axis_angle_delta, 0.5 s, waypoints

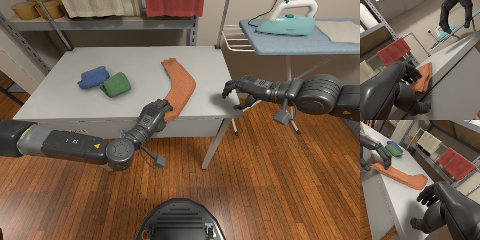R 497 -184 879, 28 27 -92, 65 65 39, 40, tips 15 19 125, 21 74 125, 4 75 125, -13 75 122, -27 77 109. L 471 51 815, 60 -29 -75, -67 34 -66, 57, tips 15 -11 124, 21 -82 125, 4 -84 125, -12 -85 122, -27 -85 110. Base. Head 0 46. Camera 153 -1 1253, 57 0 -82, 0 -100 0

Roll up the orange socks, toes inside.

right position: 0.0 0.0 0.0; thumb: 0.0 0.0 -0.1; index: 0.0 0.0 0.0; middle: 0.0 0.0 0.0; ring: 0.0 0.1 0.0; little: 0.0 0.0 0.0
left position: 0.8 -1.0 1.2; rotation: 0.18 0.98 -0.06 0.7; gripper: 4.1; thumb: 0.0 -0.8 0.0; index: 0.0 0.9 0.0; middle: 0.0 0.9 0.0; ring: 0.0 1.0 0.0; little: 0.0 0.6 0.0
base: 0.0 0.0 0.0
